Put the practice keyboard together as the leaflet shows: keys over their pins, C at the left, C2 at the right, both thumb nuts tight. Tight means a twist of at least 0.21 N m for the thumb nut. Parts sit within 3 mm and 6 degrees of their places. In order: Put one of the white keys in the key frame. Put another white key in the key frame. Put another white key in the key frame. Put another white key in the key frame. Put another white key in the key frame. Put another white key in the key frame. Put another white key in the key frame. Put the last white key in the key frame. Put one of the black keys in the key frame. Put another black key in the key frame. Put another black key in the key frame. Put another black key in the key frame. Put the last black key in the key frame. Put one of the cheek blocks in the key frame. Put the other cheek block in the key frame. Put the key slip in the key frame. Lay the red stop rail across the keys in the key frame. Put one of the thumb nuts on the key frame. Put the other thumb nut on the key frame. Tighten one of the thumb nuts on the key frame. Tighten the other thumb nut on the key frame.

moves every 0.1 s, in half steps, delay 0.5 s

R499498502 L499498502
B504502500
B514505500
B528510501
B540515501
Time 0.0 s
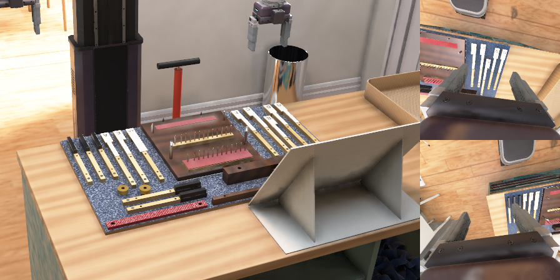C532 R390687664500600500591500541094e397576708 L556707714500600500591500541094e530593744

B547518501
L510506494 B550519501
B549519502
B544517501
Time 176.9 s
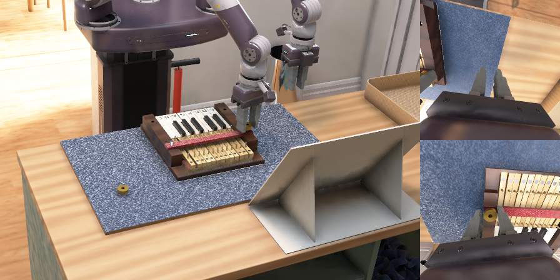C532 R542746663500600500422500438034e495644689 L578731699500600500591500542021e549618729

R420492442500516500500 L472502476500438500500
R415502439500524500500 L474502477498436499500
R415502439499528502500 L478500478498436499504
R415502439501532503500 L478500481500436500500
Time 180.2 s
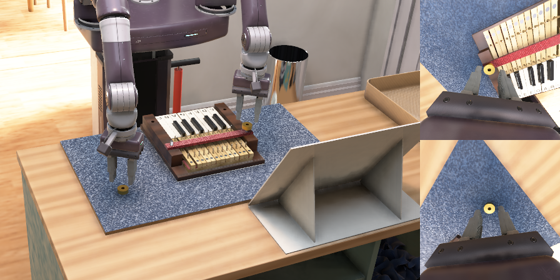C532 R463754604500600501402500519037e451648653 L542738662499600500401499515038e532628707

R501508503 L502508501
R502520501 L504520502499500497500
R500528500 L504526502
R500528500 L501524503
R499524502 L500520504
R501516503 L500516504
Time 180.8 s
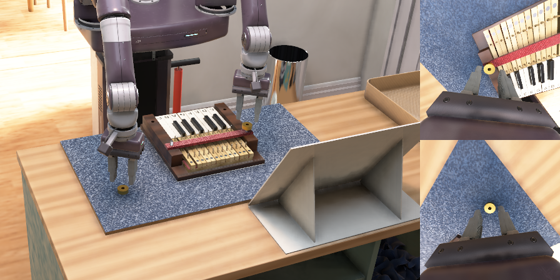C532 R464754604500600501402500519037e451649653 L542738662499600500401499515038e532629707

R500508504 L501508503
hold
hold
R499498502500500500463
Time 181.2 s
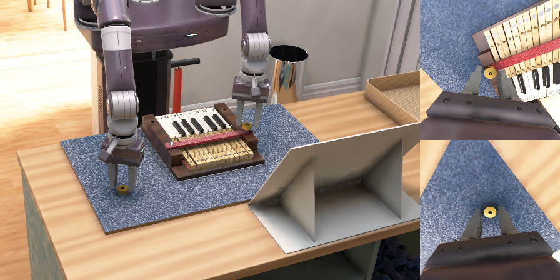C532 R464761604500600501402500519037e451654651 L543744662501600500401500515038e532632704

hold
hold
hold
hold
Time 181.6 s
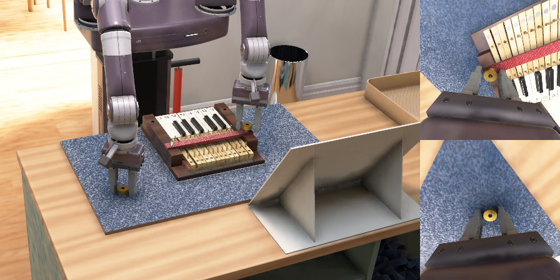C532 R464762604500600501402500519037e451655651 L543745662501600500401501515038e532633704

hold
R501480503
R501458503
R501432503
R502414505
R508406514
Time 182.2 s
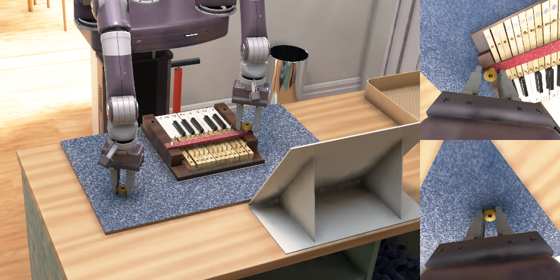C532 R463762604500600501402500519026e451655651 L543745662501600500401501515038e532633704

R519412527500496500500
R539440549502486501500
R555470569502476501500
R561488580502468501500
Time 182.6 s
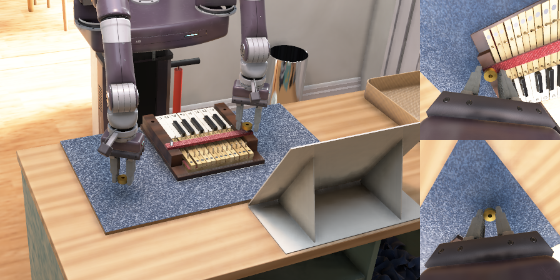C532 R464749604500600500402500519026e451645654 L543745662501600500401501515038e532633704

R562496582501464498500
R562500582501464498500
R561502580500468500500
R557508575502478501500
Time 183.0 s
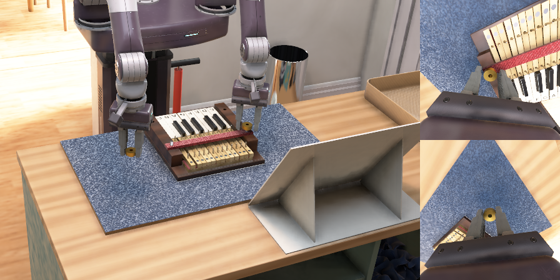C532 R471737614500600500400500509026e454632662 L543745662501600500401501515038e532633704

R550516567503486499500
R531528542
R513532518
R502522505
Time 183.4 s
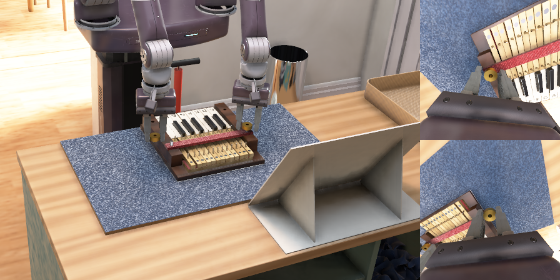C532 R484737631500600500401500484026e462627671 L543745662501600500401501515038e532633704

hold
hold
hold
hold
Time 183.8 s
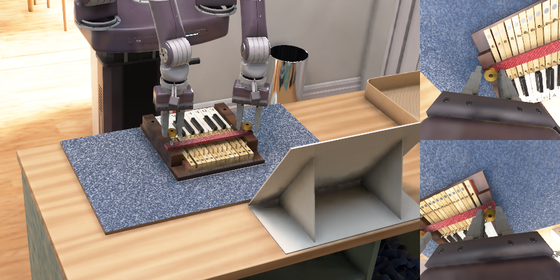C532 R492742640499600501402500478026e468629674 L543745662501600500401501515038e533633704

hold
hold
hold
R500498504498498499500
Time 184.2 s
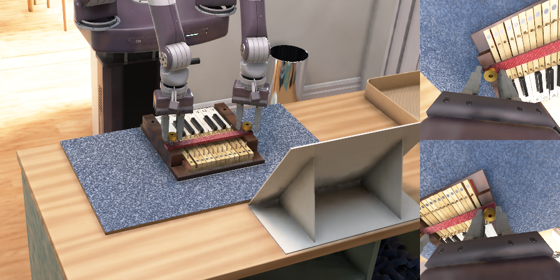C532 R491743640500600501402500478026e468630674 L543745662501600500401501515038e532633704

R500500504
R499504502
R499508502
R499510502
R499510502
R499510502
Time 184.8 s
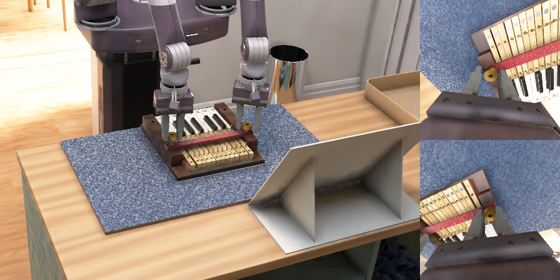C532 R492743640500600500403500477026e468629674 L543745662501600500401501515038e533633704

hold
R501502503
hold
R499498502
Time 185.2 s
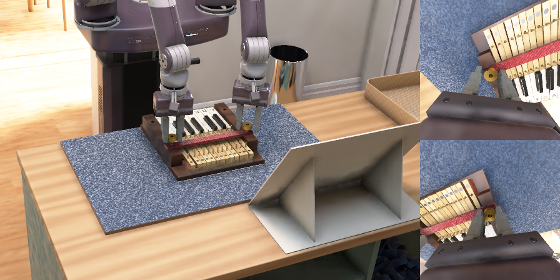C532 R491746640500600500403500477026e468631673 L543745662501600500401501515038e532633704

hold
hold
hold
hold
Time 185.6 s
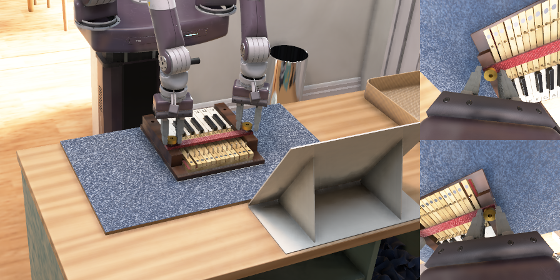C532 R491746640500600500403500477026e468631673 L543745662501600500401501515038e533633704

hold
L499498502500500500462
R501498503
hold
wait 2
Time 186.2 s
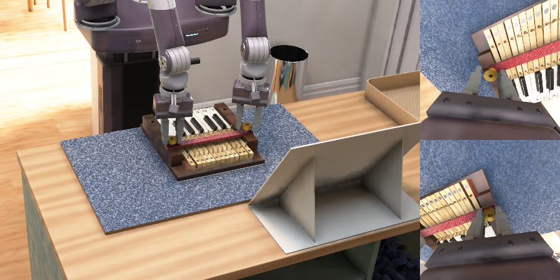C532 R491746640500600500403500477026e468631673 L543745662501600500401501515038e533633704

R501498503500516500500 L502498501498516499500
R501498503500542500500 L502498501500540500500
R501498503500570500500 L502498501500570500500
R501498503500594500500 L502498501500594500500
R501498503500606500500 L500498500500608500500
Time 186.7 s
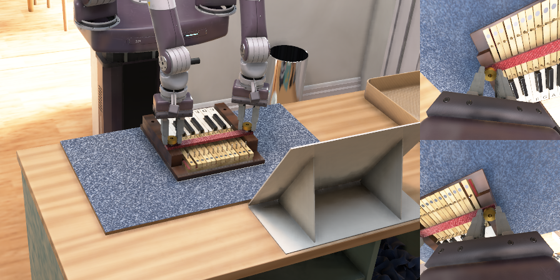C532 R491746640500600500403500477026e468631673 L543745662500600500401500515025e532633704

R499498502500610500500 L500498500500612500500
R499498502500610500500 L499498502500612500500
R498498504500610500500 L499498502500612500500
R500498504500610500500 L501498503501612498500
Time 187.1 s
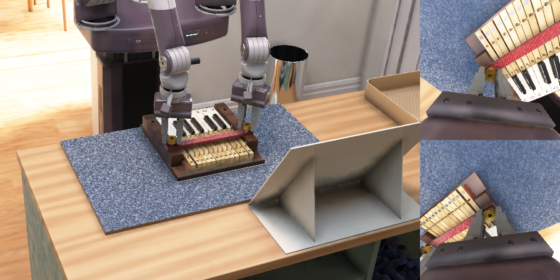C532 R491746640500600500404500526026e468631673 L543745662501600500420500560025e533633704

R500498504503612499500 L501498503501610498500
R500498504501612498500 L501498503503610499500
R500498504500610500500 L500498504503612499500
R500498504502610501500 L500498504501612498500
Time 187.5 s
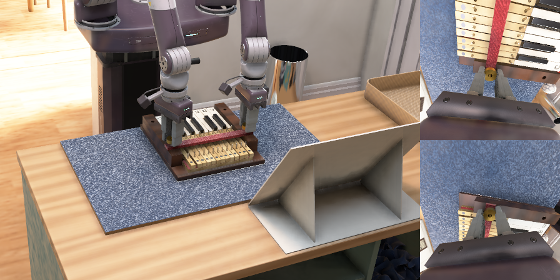C532 R492746640500600500445500584026e469631673 L543745662501600500481501598025e532633704

R500498504502612501500 L500498504501612498500
R500498504500612500500 L500498504503610499500
R500498504501610498500 L502498505501610498500
R500498504501610498500 L502498505501612498500
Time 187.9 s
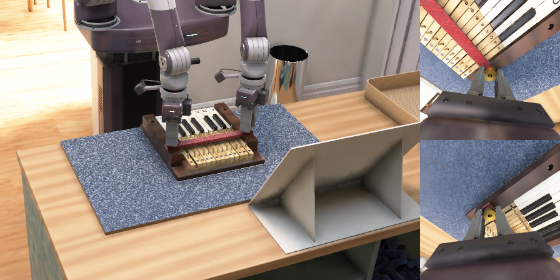C532 R492746640500600500536500593026e468631673 L543745662501600499568500573025e532633704

R500498504500612500500 L502498505501612498500
R500498504500612500500 L502498505501610498500
R501498503500610500500 L503498504502610496500
R501498503500610500500 L503498504501612498500
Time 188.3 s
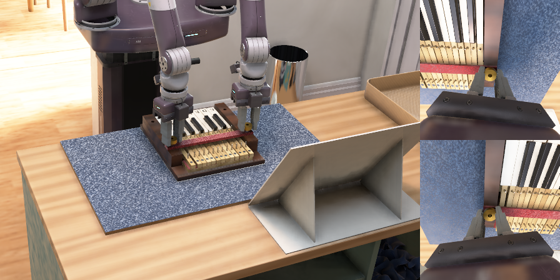C532 R491746640500600500589500545026e468631673 L543745662500600499600500509025e533633704

R501498503500612500500 L503498504501612498500
R500498504500612500500 L504498505501610498500
R500498504500610500500 L504498505501610498500
R500498504500610500500 L504498502501610498500
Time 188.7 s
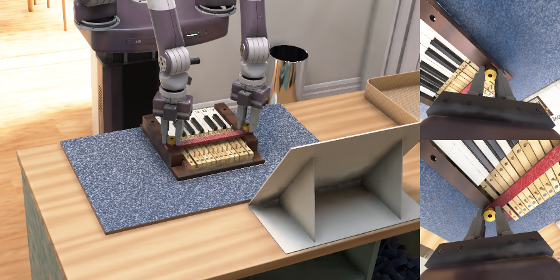C532 R491746640500600500589500454025e468631673 L542745662500600499566499424025e532633704

R500498504500610500500 L504498502501612498500
R500498504500598500500 L504498502501598498500
R500498504500578500511 L503498502501578498511
R500500504500550500500 L503498502498550499500
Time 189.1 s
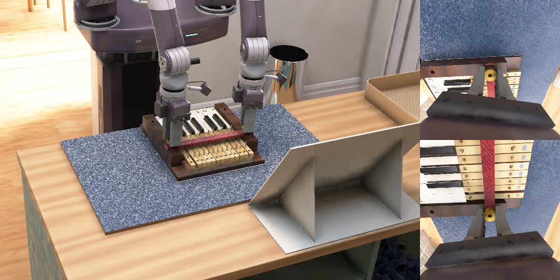C532 R491746640501600500535500406025e468631673 L542745662500600499498499400025e533633704

R501498503500520500500
R499498502500488500500 L499498502501488498500
R499498502500458500500 L499498502501458498500
R499498502500430500500 L500498500500430500500
